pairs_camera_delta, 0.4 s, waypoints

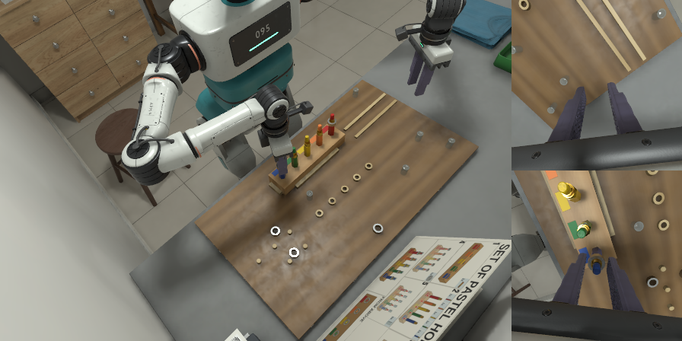R 72 -18 999, 14 52 84, 24 81 -54, 34. L 466 -246 1021, 13 52 84, -21 -82 54, 36. Base. Camera 970, -14 -52 -84

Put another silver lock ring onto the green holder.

R: position x=+0 y=+0 z=+0 rotation rx=-0.2 ry=-0.8 rz=-1.3 grip=-16 | L: position x=+0 y=+0 z=+0 | base forward=+0 left=+0 turn_left=+0.0
